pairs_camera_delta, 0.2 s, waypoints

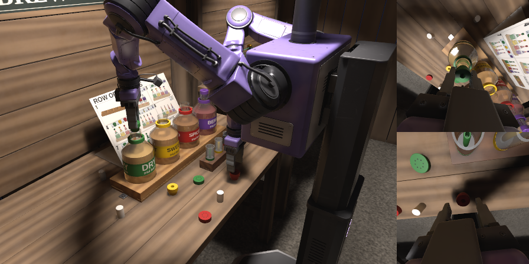R 133 115 1080, 1 89 46, 50 -40 76, 60. L -212 -33 974, 1 89 46, -3 -46 89, 35. Base. Camera 671, -1 -89 -46

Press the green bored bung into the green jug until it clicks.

R: position x=+0 y=+0 z=+0 rotation rx=+0.0 ry=-0.1 rz=+0.0 | L: position x=+0 y=+2 z=+1 rotation rx=+0.0 ry=+0.0 rz=+0.1 grip=-10 | base forward=+0 left=+0 turn_left=+0.0
